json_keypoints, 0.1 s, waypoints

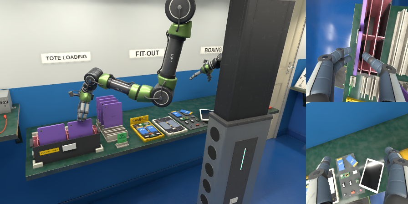R 556 -242 1118, 65 -4 -76, -13 -99 -5, 126, tips 0 -75 146, 12 74 147, -12 74 147. L 322 636 1037, -20 32 -93, 97 16 -15, 23, tips 0 21 146, 12 -20 147, -12 -19 147. Base. Camera -756 679 1542, 86 -36 -37, -37 -93 3
{"right": {"points": [477.6, -237.3, 1209.0, 564.8, -169.9, 1122.0, 546.4, -314.6, 1114.0], "thumb": [0.0, -74.9, 145.6], "index": [11.5, 73.6, 146.7], "middle": [-11.5, 73.6, 146.7]}, "left": {"points": [345.6, 597.6, 1147.9, 342.9, 639.4, 1033.4, 300.6, 632.3, 1040.0], "thumb": [0.0, 21.0, 145.9], "index": [11.5, -19.6, 146.5], "middle": [-11.5, -19.4, 146.9]}, "base": [0.0, 0.0, 0.000]}

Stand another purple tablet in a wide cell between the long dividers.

{"right": {"points": [477.9, -237.7, 1209.3, 564.4, -169.7, 1121.9, 547.0, -314.5, 1114.0]}, "left": {"points": [360.2, 580.5, 1174.2, 357.8, 622.4, 1059.7, 315.4, 615.6, 1066.3], "thumb": [0.0, 21.1, 145.9], "index": [11.5, -19.7, 146.4], "middle": [-11.5, -19.5, 146.8]}, "base": [0.0, 0.2, 0.000]}
